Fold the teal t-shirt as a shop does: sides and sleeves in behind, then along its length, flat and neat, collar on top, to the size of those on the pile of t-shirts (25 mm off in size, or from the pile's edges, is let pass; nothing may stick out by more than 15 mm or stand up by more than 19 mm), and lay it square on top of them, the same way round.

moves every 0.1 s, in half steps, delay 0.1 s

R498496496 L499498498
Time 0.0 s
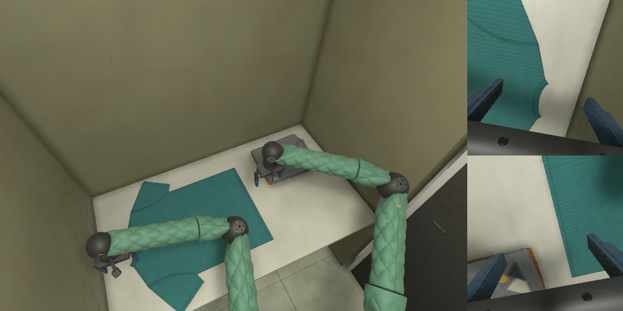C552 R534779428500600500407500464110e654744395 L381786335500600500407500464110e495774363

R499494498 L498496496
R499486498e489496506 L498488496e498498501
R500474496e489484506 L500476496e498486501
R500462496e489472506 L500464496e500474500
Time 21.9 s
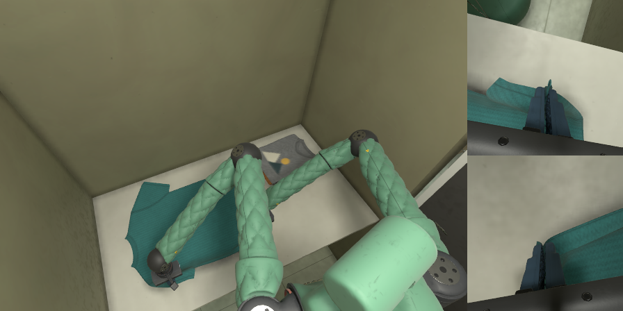C552 R527837390508598483409500460004e628721433 L427818326507598483409500459004e507707406

R489478529491500496500 L471456568491500496500
R488482532491500496500 L467462573491500496500
R488484532490500494500 L466470576491500496500
R485486531489500497500 L464476577491500496500
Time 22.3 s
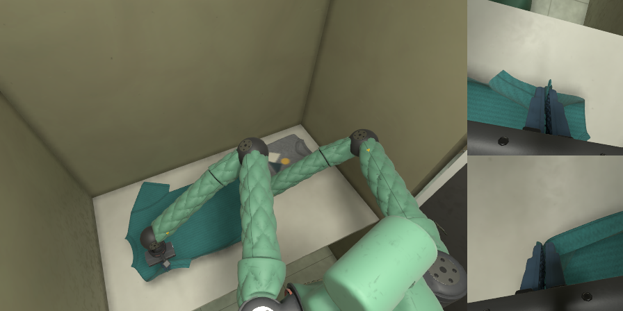C552 R525833396511597477409500459004e628720433 L421810339510597477409500459004e513700406

R484488534489500497500 L464482579490500494500e507510501
R487494535491500496500e485514497 L464490579490500494500e496514500
R486496533490500494500 L464498579491500496500e489520501
R484496534491500496500 L462502580491500496500
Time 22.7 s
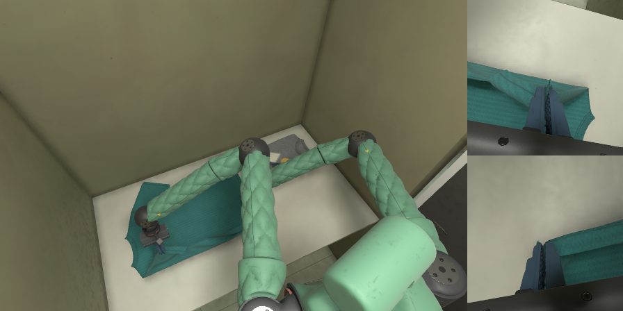C552 R521831404514594468409500459004e626722433 L413807358514594468409500459004e514700406

R487504530491500496500 L467514573491500496500
R489504529491500496500 L471518571491500496500
R490504531491500496500 L471522571491500496500
R490508528493500495500 L472528566491502496500e460544497
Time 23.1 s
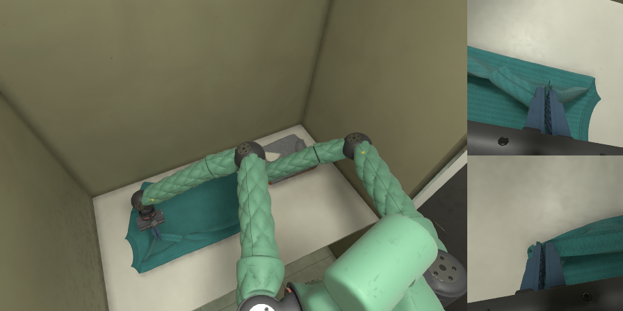C552 R518832411517591461409500460004e623724432 L406810374517590461409500459004e511706406

R490510524493500495500 L473534558492502498500
R489512522491500496500 L476538552494500497500
R493514520491500496500 L479540548494500497500
R495516516491500496500 L482542542494500497500
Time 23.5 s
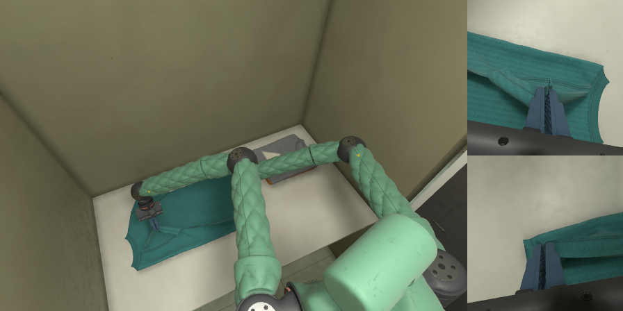C552 R516835417520587455408500460004e618729431 L400819387520587455409500459004e504713405

R495516512492500498500 L485544535492500498500
R498516513494500497500 L489546529492500498500
R497516511494500497500 L493546524494500497500e457554487
R498518508494500497500 L494544517494500497500e454548487
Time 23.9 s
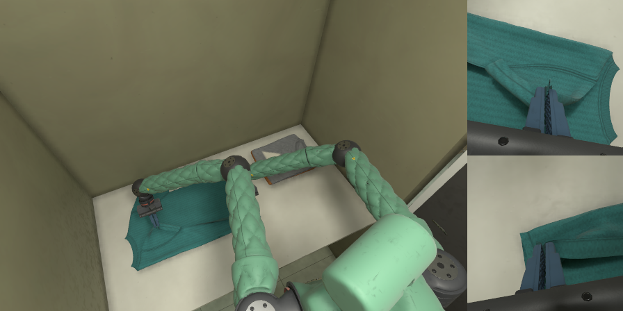C552 R515839420522584450408500460004e615734430 L396829395522584449409499460004e497724404

R498516505494500497500 L493542513494500497500
R499512503494500497500 L497540511496500497500
R501514502495500498500 L498538505496500497500
R503514501496500497500 L501534502495500498500
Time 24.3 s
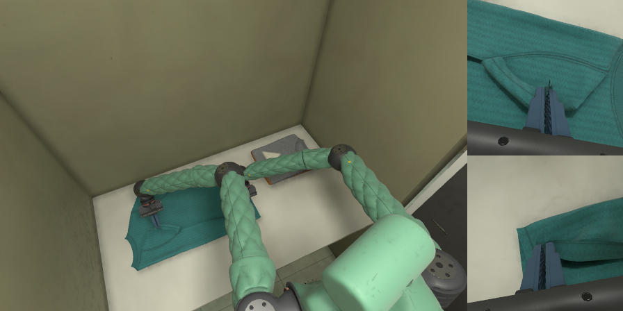C552 R514843422524580446408500460004e611738428 L395839398524581446409500459004e491731402

R504512498496500497500 L501528502
L502516499
R502500499 L502502499500500500500
hold
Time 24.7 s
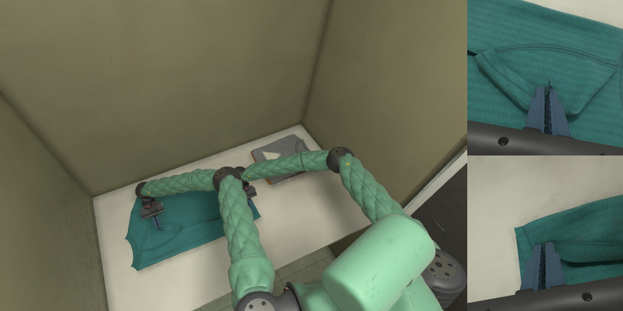C552 R514845422525579444408500460004e610741427 L395844398524579444409500459004e489737400

hold
R505484493494500497500 L507470484494500497500e487500498
R507472487488500495500 L514446472487500493500e498490501
R507466484485500494500 L517432465485500494500e505486504
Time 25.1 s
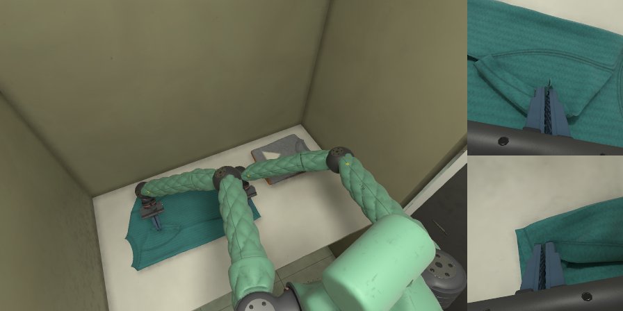C552 R514844421526577441408500460004e610741427 L395841397526577442409500459004e489736400

R511468483485498494500 L520436462484500493500
R513470482484498493500 L521436459484500493500
R510472481484500493500e483508494 L522436456485500494500
R509472479487500493500 L525434450485500494500
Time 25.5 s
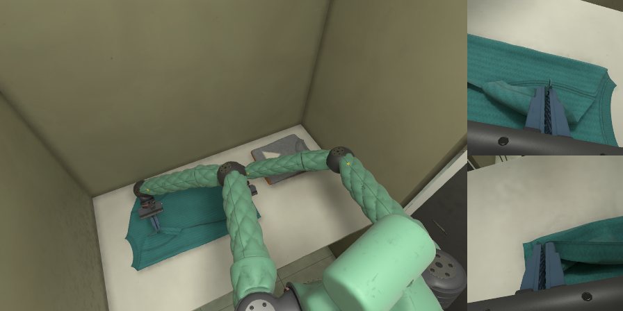C552 R516838418530569434409500459004e610741427 L399828389529569434409500459004e494731402

R513470477487500493500 L527432446487500493500
R513472474487500493500 L529432441487500493500e521486505
R513474474488500495500 L530432438487500493500e521482505
R513478474488500495500 L530442438487500493500e520492503
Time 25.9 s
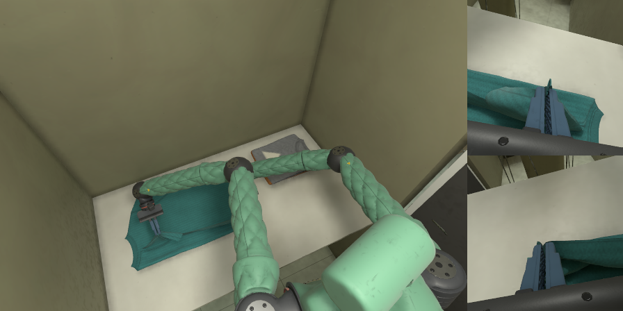C552 R518832413532561428409500459004e611741428 L404814377532562428409500459004e501726404

R514482476488500495500 L527454442488500495500e519502501
R511488478491500496500 L526468447489500497500e516506500
R510492481494500497500 L523476451492500498500e509508500
R510496481494500497500 L522484453494500497500e509508500
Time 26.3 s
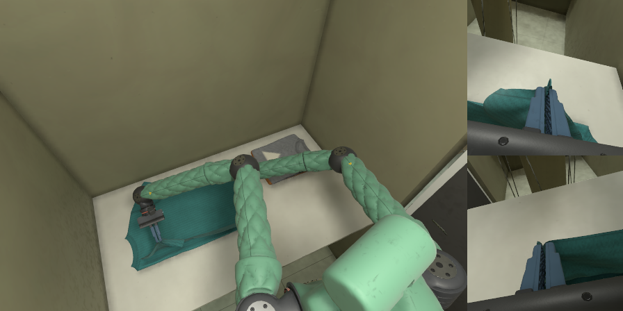C552 R520830408534555424409500459004e612741428 L409806365534555424409500459004e506723404

R510496481494500497500 L523486458494500497500
R509496484495500498500 L518488467494500497500
R506496490495500498500 L511492478495500498500
R503500496 L503500494495500498500
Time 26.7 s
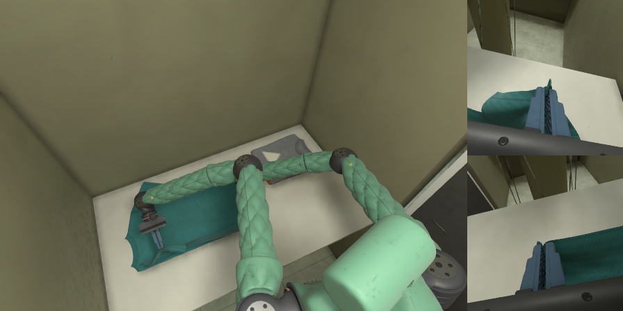C552 R521829405535551421409500459004e613743427 L413804358535551422409500459004e509724405

R501504502496500497500 L498510508495500498500
R498506505496500497500 L494520517496500497500
R498508508495500498500 L490526524496500497500
R498506508 L489528529496500497500
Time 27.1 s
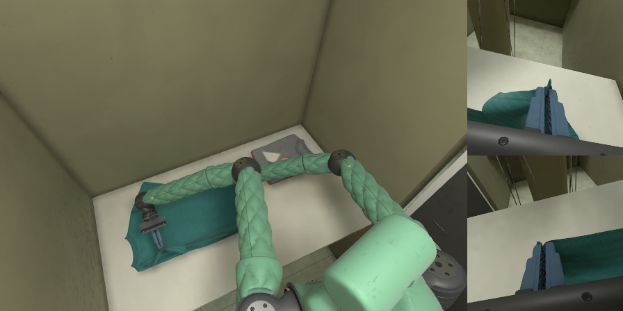C552 R521831406536548420409500459004e612745427 L412807360536548420409500459004e508727404

R500506509496500497500 L487532535497502499500
R498508508496500497500 L486536537497500499500e460534490
R498510508496500497500 L482540542497500499500e452536488
R498508508496500497500 L480540543496500497500e448540485
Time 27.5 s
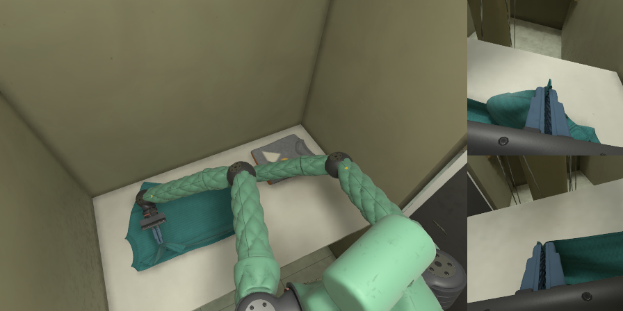C552 R520833408536544418409500460004e609748425 L408815368536545418409500459004e503733403

R498508508497500499500 L481542540496500497500e447542483
R498508508496500500500 L484540538497500499500
R498508508495500498500 L487536535497500499500
R499508507 L489538534497500499500
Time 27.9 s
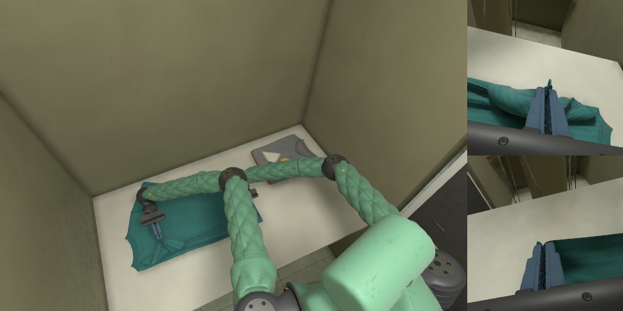C552 R519835410537541417408500460004e606750424 L404824377537542417409500460004e495739400

R499508507496498497500 L486536533496500497500
R499506507496498497500 L487536530495500498500
R498506505496500497500 L488534527
L494522517
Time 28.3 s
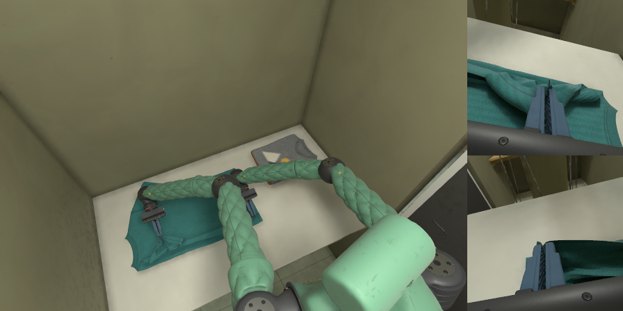C552 R518837412538538416409500459004e603753422 L401833384537538415408500460004e487747397

hold
hold
R504498498 L505494497500500500500
hold
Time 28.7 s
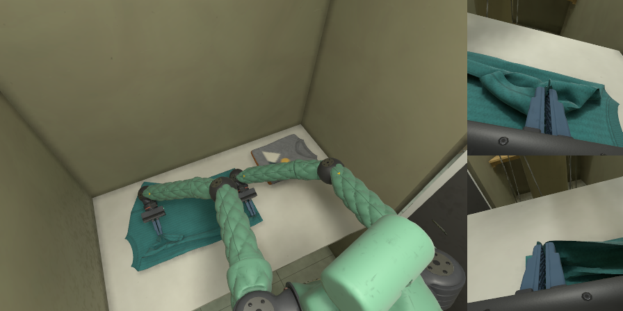C552 R518838413538538415409500459004e602754422 L400835386537538415409500460004e485749396

R501498497
hold
hold
hold
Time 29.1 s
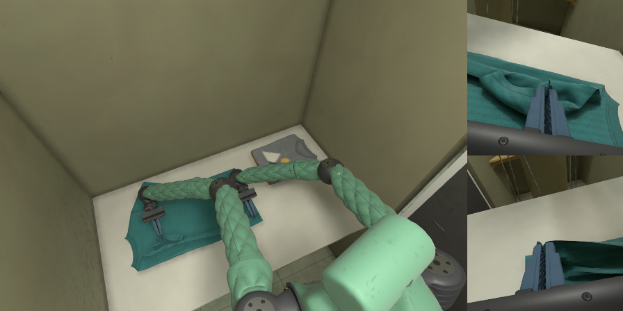C552 R518838413538537415409500459004e602754422 L400835386537538415409500460004e484749395

R504496498 L504490498e478502494
R504488498504500503500 L503464496504500503500
R502478499506500503500 L503436494506500503500
R503474501509500504500 L508424486509500504500
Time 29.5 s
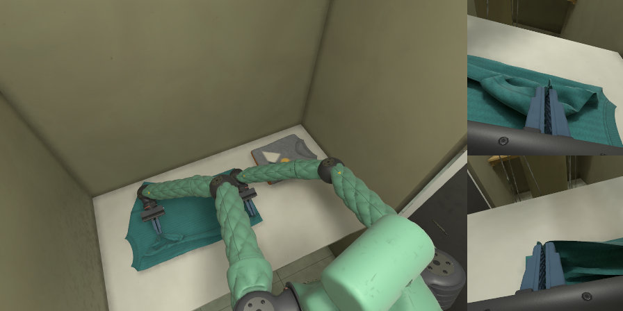C552 R518837413537539416409500459004e603753422 L400831385537540416409500460004e485746397

R503474501509500504500 L511422483509500504500e519456517
R504474498509500504500 L512426480507500505500e518454515
R501474497509500504500e494482506 L513428477507500505500
R503476496509500504500e498480505 L514432467509500504500
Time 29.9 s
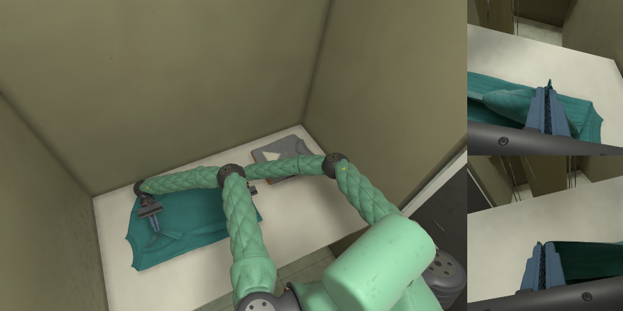C552 R518832413536546419409500459004e606748425 L402815382536546419409499459004e493734401

R505474493509500504500e501482506 L518430458509500504500
R508474489510500506500 L527430446509500504500
R509474484510500506500 L533432439509502504500
R512480480510500506500 L532446434509502504500
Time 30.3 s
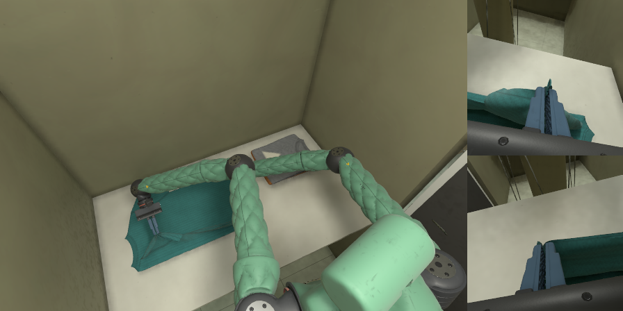C552 R518827411535552422409500459004e610742427 L406802372535553423409500459004e502723404

R512484480509502504500 L531464435509500504500
R511496478512500505500 L528486439510500506500e522488502
R512506475512500505500 L525506445510500506500e514492501
R512512473512500505500 L526522447512500505500
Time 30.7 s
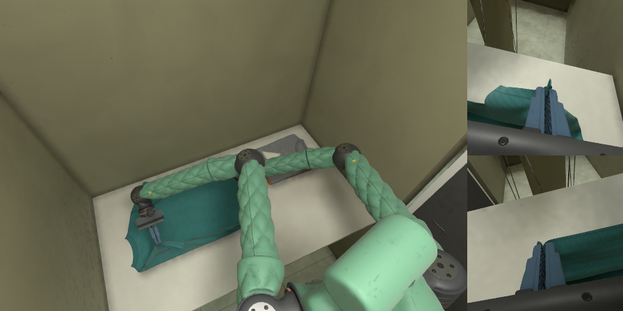C552 R520825407533560427409500459004e615737429 L412796359532560427409500459004e511716405

R514516472512500505500 L525530450512500505500
R512516473510500506500 L522530456510500506500
R513518474507500505500 L521532459507502505500
R512516480e496508497 L516530466
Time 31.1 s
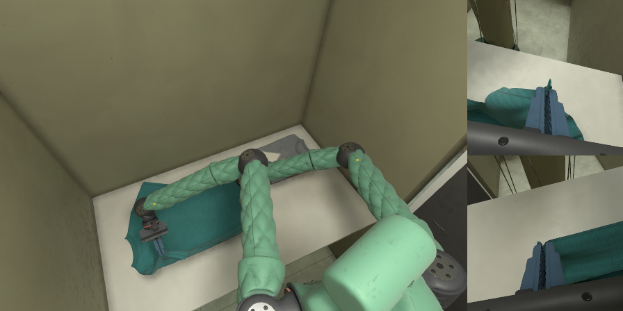C552 R523829401530566432409500459004e619737430 L416803349530566432409500459004e514716405

R511516483e494512497 L514530472
R508516486 L512530475
R508516486 L511528478
R506510490 L509520484
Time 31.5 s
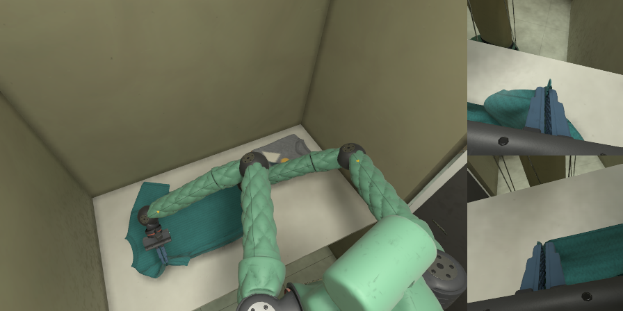C552 R524833398530567432409500459004e621738429 L419810344530567432408500460004e515720405

R505506493 L509512488
L505504493
R503498496
hold
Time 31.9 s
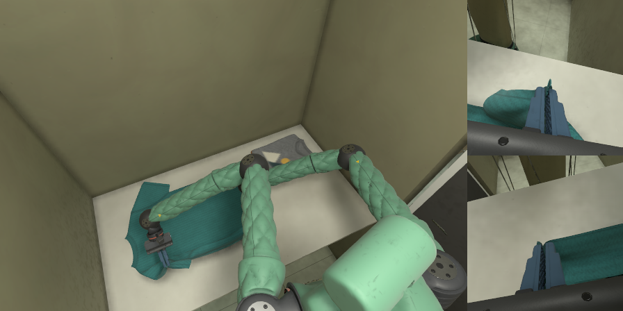C552 R525835397530567432409500459004e621739429 L420813342530567432408500460004e515723405

hold
hold
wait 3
R502492504494500497500 L499484507494500497500e493502499
R498486508488500495500 L494472517487500493500
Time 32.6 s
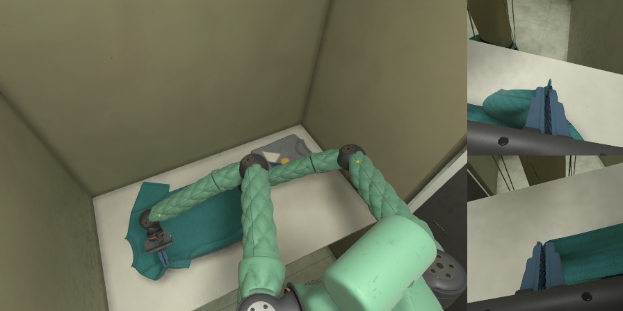C552 R525835397530567432409500459004e621739429 L420813342530567432408500460004e515723405

R495484512485500494500 L488468525484500493500
R496486514484500493500 L488474525485500494500
R496490514484500493500 L488478527485500494500
R497494511487500493500 L487484530487500493500
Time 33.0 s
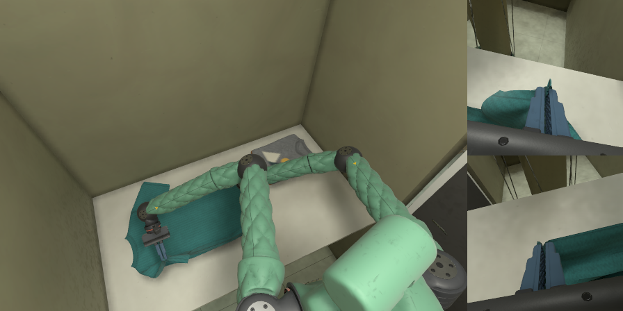C552 R524832400533557425409500460004e618742428 L417807347533558425408500460004e514723405

R498496513487500493500 L483492536487500493500
R495496516487500493500 L483496539485500494500
R494498519487500493500 L481500545485500494500e463522495
R494498517488500495500 L479500548488500495500e460522494
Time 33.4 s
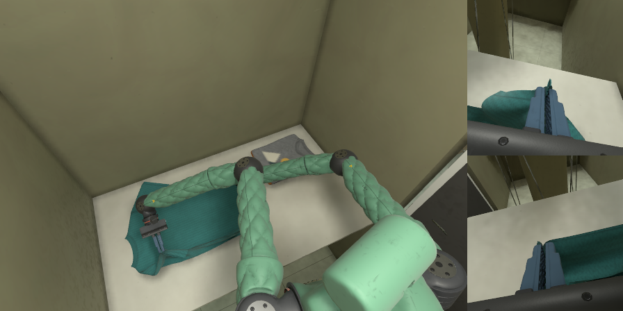C552 R522832403535548420408500460004e614745427 L413806356535548420408500460004e510727404

R495500516489500497500 L477502549491498496500e459526493
R495500516491500496500 L481504545493500495500e459524493
R495502516494498497500 L482510542494500497500
R495504512496498497500 L484520541495500498500
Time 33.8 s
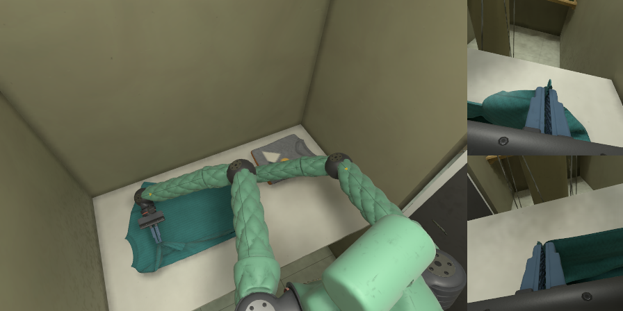C552 R521832408537540416408500460004e610749425 L408808366537541416408500460004e503730403

R497508511496500497500 L484534541
R498510513 L483542539497500499500
R497512511 L483548536
R496512509 L486550533e446540481
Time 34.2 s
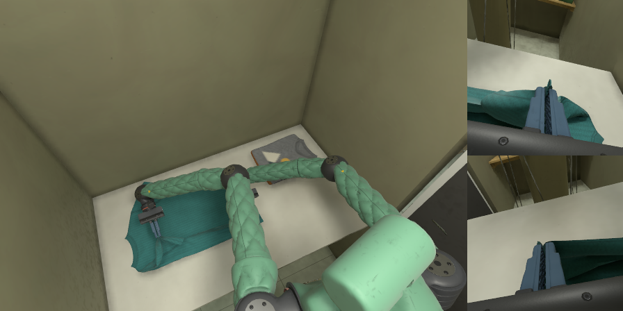C552 R519835411537538415409500460004e606751423 L405816375537538415408500460004e497736402

R498512508500500500500 L489548529
R498512508 L489546526
R499512507 L490544524
R499512507 L492546523
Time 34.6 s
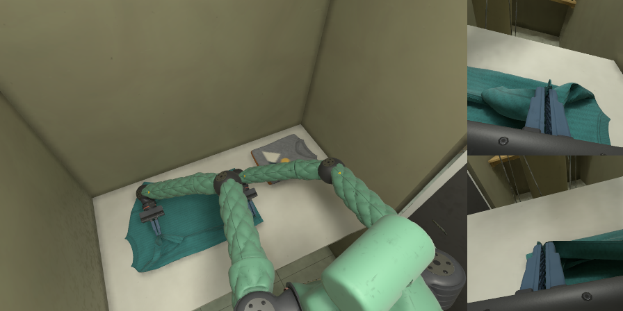C552 R518838413537538415408500460004e603753422 L401827382537538415408500460004e489742399

R499512507 L493544520
R498510505e462514484 L493540520e446538473
R498510505 L494534517e447532474
R498508508 L495528516
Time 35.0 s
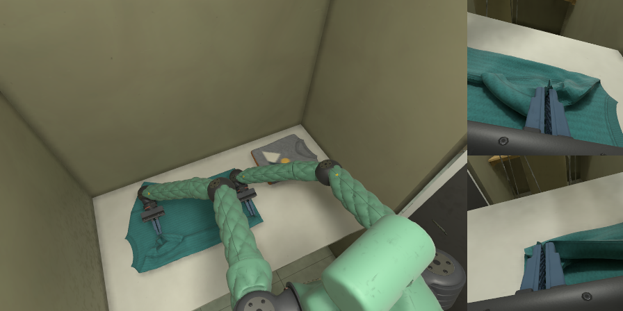C552 R518841414537538415409500460004e600755421 L400835386537538415408499460004e483749395

R498506505 L496524514
R497504506 L496518514500500500500
R499502503 L500508509
hold
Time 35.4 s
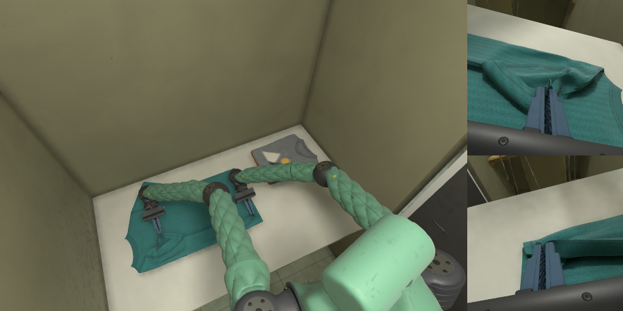C552 R516843416537538415408500460004e597756419 L398842390537537415408500460004e478753392

L504496498
hold
hold
hold
R499498503 L500498504
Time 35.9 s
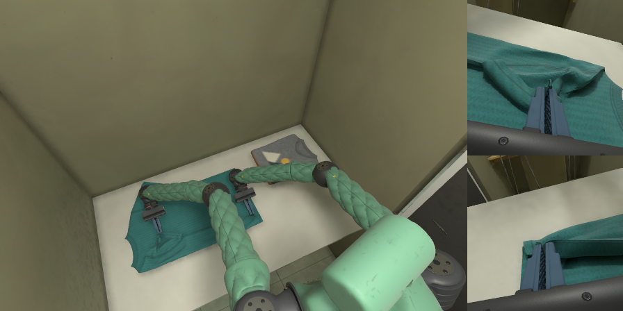C552 R516843416537538415409500460004e597756419 L398842391537538415408500460004e477753392

R499498507 L497496511
R500498509 L496496514
R500498509 L498496513
R500500509 L500496512
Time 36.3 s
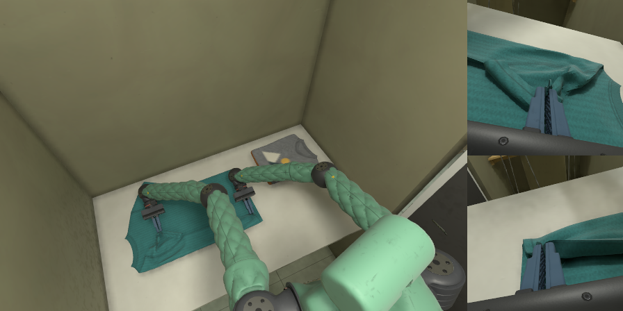C552 R516843418537538415409500460004e596756419 L397842393537538415408500460004e475754391

R499498507 L499496510
L499496507
hold
R504498498
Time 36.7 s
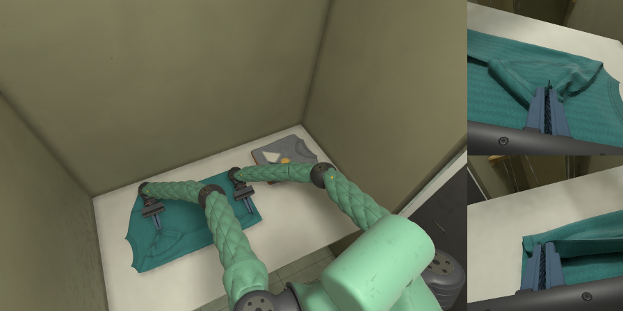C552 R515843420537538415409500460004e594757418 L396842396537538415408500460004e473754390

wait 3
R502496499500500500532 L503496496500500500532
hold
R502496499 L502496499
hold
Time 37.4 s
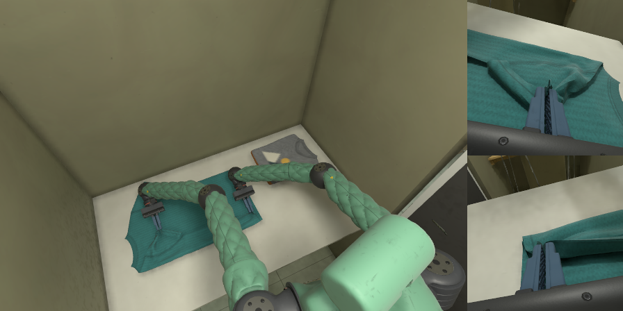C552 R515843420537538415408500460004e594757418 L396842395537538415408500460008e473754390

hold
hold
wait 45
R503496501 L503494501
R499494507 L500492504
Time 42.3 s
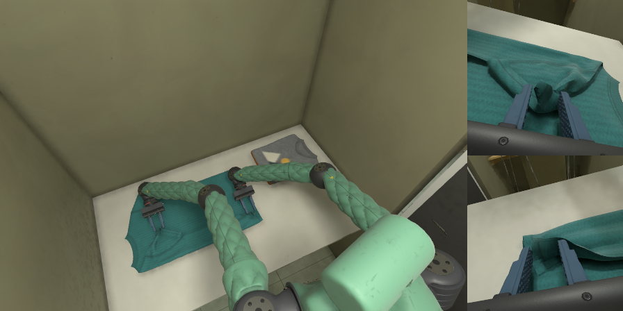C552 R515843420537538415409500460036e594757418 L396842396537538415408500460036e473755390

R496488514503500501500 L497488511503500501500
R491482521505500502500 L493484520506500503500
R489478529507500505500 L490476528509500504500e457494487
R485474535510500506500 L489472534509500504500e453490485
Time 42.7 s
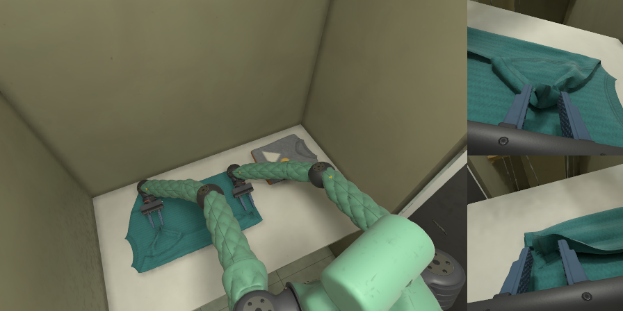C552 R513841424537540416408500460036e592756418 L395840399537540416408500460036e471753390

R484470538512500505500 L485470535512500505500
R484468541513500507500 L486472533513500507500
R484470538513498507500 L487470530516498507500
R486472537516498507500 L490470531516500507500
